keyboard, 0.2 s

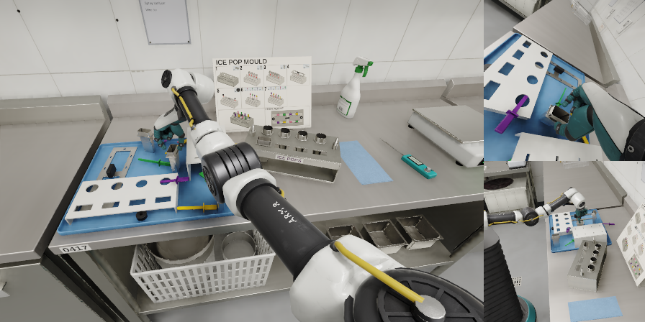R -220 462 612, 0 100 0, -100 0 8, 22, tips 15 21 124, 15 72 125, 6 44 74, -10 40 66, -21 39 59. Base. Head -38 39. Camera 1468, 1 65 76, 100 -2 0

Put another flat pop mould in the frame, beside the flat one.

> f6 w1
